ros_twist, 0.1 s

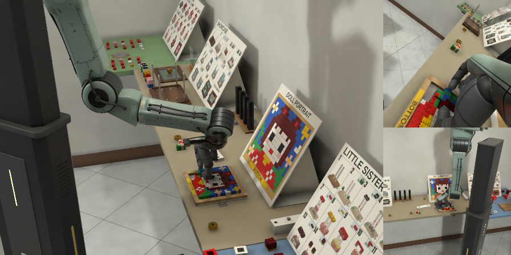R 334 -257 24, -1 5 -100, 71 71 2, 25, tips 22 26 129, 22 86 130, 8 54 76, -13 51 67. Base. Camera -1015 -1132 940, 75 51 -43, 54 -84 -5

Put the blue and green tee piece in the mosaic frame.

twist: {linear: {x: 0.000, y: 0.000, z: 0.000}, angular: {x: 0.00, y: 0.00, z: 0.00}}
gripper: {position: 0.010}
thumb: {thumb_x: 0.000, thumb_y: 0.000, thumb_z: 0.000}
index: {index_x: 0.000, index_y: 0.000, index_z: 0.000}
middle: {middle_x: 0.000, middle_y: 0.000, middle_z: 0.000}
ring: {ring_x: 0.000, ring_y: 0.000, ring_z: 0.000}
cmd_vel: {linear: {x: 0.000, y: 0.000}, angular: {z: 0.00}}
